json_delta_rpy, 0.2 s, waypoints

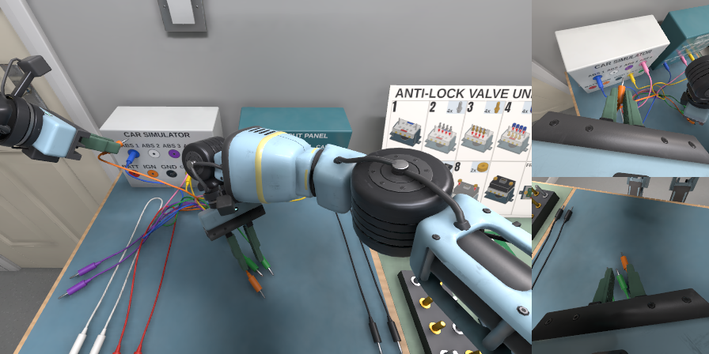R 421 30 53, -56 -35 -75, -52 85 -1, 23. L 568 295 214, 56 -36 -74, -55 -84 -1, 11. Base. Head 0 46. Camera 194 0 514, 70 0 -72, 0 -100 0

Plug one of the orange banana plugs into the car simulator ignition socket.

{"right": {"position": {"x": -0.1, "y": 0.1, "z": -0.1}}, "left": {"position": {"x": 14.1, "y": -1.8, "z": -10.0}, "rotation": {"roll": -0.5, "pitch": 0.1, "yaw": 15.0}, "grip": 0.00}, "base": {"forward": -0.1, "left": 0.1, "turn_left": 0.0}}
